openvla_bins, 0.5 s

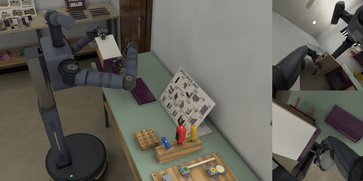R -167 -181 1783, -90 39 17, 35 43 83, 0, tips 17 35 106, 19 52 107, 6 44 67, -10 42 60, -22 41 54. L -251 -392 1884, 33 84 -44, -13 50 85, 9, tips 15 -34 124, 23 -58 125, 6 -58 125, -10 -43 56, -22 -42 51. Base. Camera 2086, 1 -78 -63

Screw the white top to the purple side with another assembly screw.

126 125 130 128 128 128 0 128 128 128 128 128 128 128 128 128 128 128 128 128 128 128 128 128 128 128 128 128 0 128 128 128 128 128 128 128 128 128 128 128 128 128 128 128 128 128 128
